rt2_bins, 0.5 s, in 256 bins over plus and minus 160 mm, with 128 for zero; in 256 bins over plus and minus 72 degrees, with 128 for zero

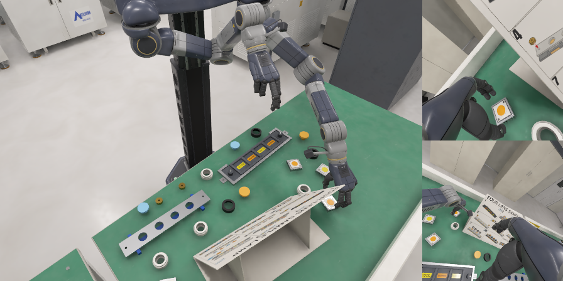R 421 83 377, 0 0 -100, 100 0 0, 96, tips 15 -12 123, 23 106 124, 6 106 125, -10 41 66, -21 39 59. L 670 250 57, 0 0 -100, -100 5 0, 61, tips 15 -9 124, 24 -85 126, 6 -85 125, -10 -40 66, -21 -39 59. Base. Camera 1013 -328 906, -65 24 -72, 38 93 -3

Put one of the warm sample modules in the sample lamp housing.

0 128 128 128 128 128 128 0 128 128 128 128 128 128 128 128 128 128 128 128 128 128 128 131 129 115 128 128 128 94 128 128 128 128 128 128 128 128 128 128 128 128 128 128 128 128 128 128
